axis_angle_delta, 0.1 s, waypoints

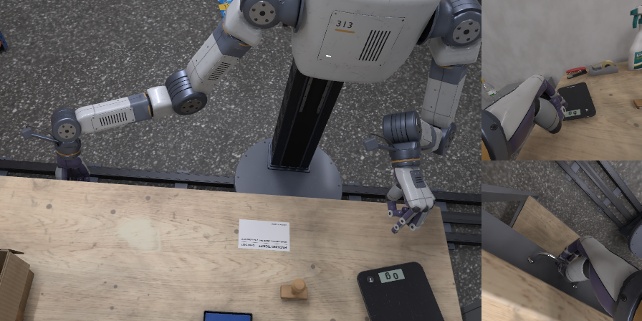R 393 -703 758, 91 1 -40, -40 -1 -91, 0, tips 14 47 121, 21 52 124, 5 50 122, -13 52 122, -28 61 109. L 497 114 1003, 50 -13 -86, -80 -46 -39, 0, tips 22 -44 80, 17 -48 125, 6 -43 74, -10 -40 66, -22 -38 60. Camera 902 -283 1922, -51 4 -86, -5 100 8

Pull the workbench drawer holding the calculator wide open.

right position: -10.4 -0.2 -0.4; rotation: -0.09 0.68 0.73 0.6; thumb: 0.7 3.3 -2.1; index: -0.2 -2.0 -1.1; middle: 0.0 -0.5 -0.3; ring: 0.1 -0.4 -0.3; little: 0.0 -0.2 0.0
left position: -0.2 -0.1 0.1; rotation: -0.39 -0.33 -0.86 0.4; thumb: 0.0 0.0 0.0; index: 0.0 0.1 0.0; middle: 0.0 0.0 0.1; ring: 0.0 0.0 0.1; little: 0.0 0.0 0.1
